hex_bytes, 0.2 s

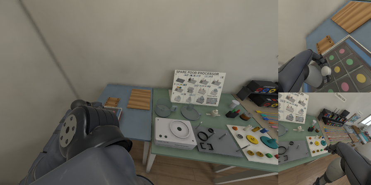R 489 308 79, 0 100 0, 81 0 59, 96, tips 15 -12 123, 21 106 124, 4 106 125, -13 107 122, -28 104 102. L -291 576 421, 0 100 -2, -12 -1 -99, 22, tips 15 -27 124, 23 -63 125, 6 -64 124, -10 -43 56, -22 -41 51. Base. Head 54 41. Camera 659, 0 66 75, 100 0 0

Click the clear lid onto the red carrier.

8008008008008008000008008008008008008008008008008008008008008008007FB7FF7A0800800800EBE800800800800800800800800800800800800800800800800800800800800
